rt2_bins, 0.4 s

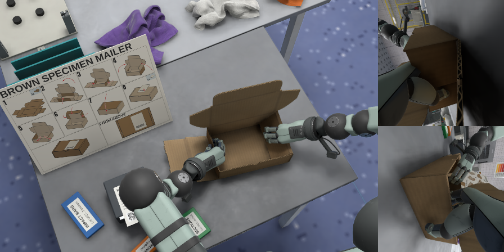R 510 -96 37, 49 10 -86, -2 99 11, 42, tips 13 16 104, 18 71 105, 4 69 105, -11 66 102. L 525 101 29, 74 -18 -65, 11 98 -14, 0, tips 8 -35 103, 18 -44 105, 4 -44 104, -10 -46 101. Base. Camera 79 273 1287, 39 -9 -92, -27 -96 -2

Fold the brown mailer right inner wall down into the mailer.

0 129 125 126 111 94 119 161 128 131 127 128 126 128 128 125 128 128 125 128 128 128 128 128 128 128 255 128 128 128 128 128 128 128 128 128 128 128 128 128 128 128
